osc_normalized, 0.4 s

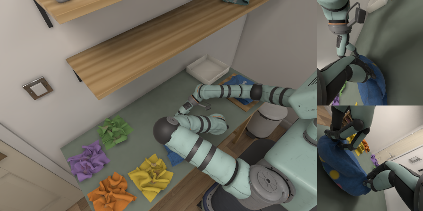R 542 98 867, 22 26 -94, 4 96 28, 0, tips 17 36 104, 18 49 106, 3 47 103. L 408 100 868, -5 22 -97, -98 19 10, 0, tips 11 -49 100, 17 -37 101, 3 -57 105. Base. Camera 127 509 1720, 52 -35 -78, -63 -78 -7

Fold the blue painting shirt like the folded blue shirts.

[-0.002, -0.162, -0.142, -0.003, 0.054, 0.014, 1.00, 0.000, 0.000, 0.000, 0.000, 0.000, 0.000, 0.000, 0.000, 0.000, 0.000, -0.162, -0.142, 0.039, -0.044, -0.022, 1.00, 0.000, 0.000, 0.000, 0.000, 0.000, 0.000, 0.000, 0.000, 0.000, 0.000, 0.000, 0.000]
